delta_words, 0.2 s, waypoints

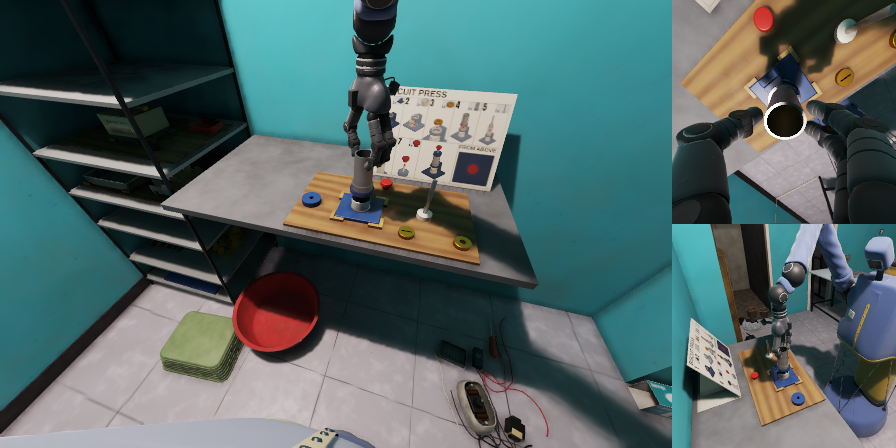R 72 282 566, 1 100 -1, 53 -2 -85, 55, tips 0 -39 177, 15 38 178, -15 38 178. Base. Camera 471, 0 68 74, 100 0 0

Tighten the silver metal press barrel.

R near 1 ccw 26 close 7t500505500i500495500m500495500 B500500500
